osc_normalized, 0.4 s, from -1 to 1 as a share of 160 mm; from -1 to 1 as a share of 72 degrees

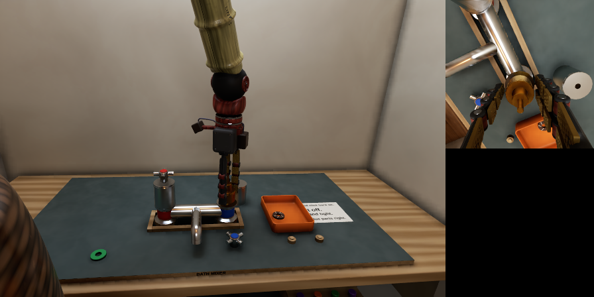R 623 -218 100, 1 0 -100, 99 -16 1, 53. Base. Camera -3 -287 448, 93 12 -34, 14 -99 3

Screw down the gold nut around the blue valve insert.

[-0.006, 0.001, 0.000, -0.002, 0.005, 0.667, 0.19, 0.000, 0.000, 0.000]
